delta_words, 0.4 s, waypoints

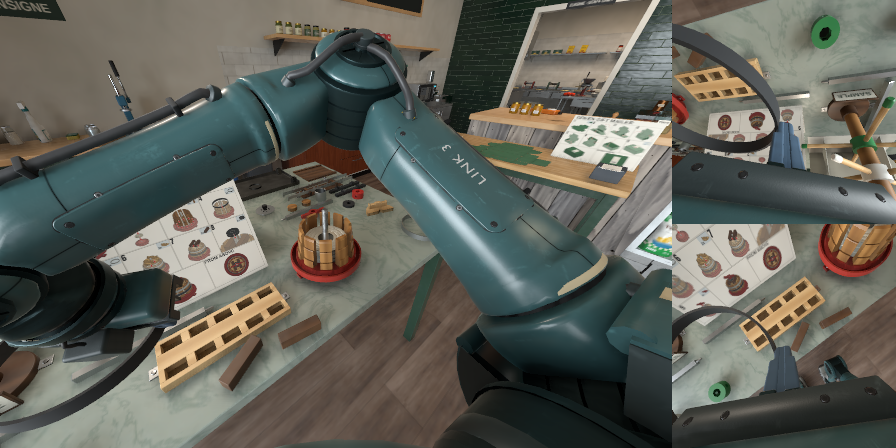R -234 281 181, -8 89 45, 97 -4 25, 0. L -422 282 127, -14 90 42, -96 -2 -27, 0. Base. Camera 528, 0 57 82, 100 0 0

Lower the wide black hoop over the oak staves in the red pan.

R left 8 up 3 near 3 tipnear 1 ccw 1 tipleft 2 L right 9 up 1 away 2 tipaway 1 cw 1 tipright 1 B501495501
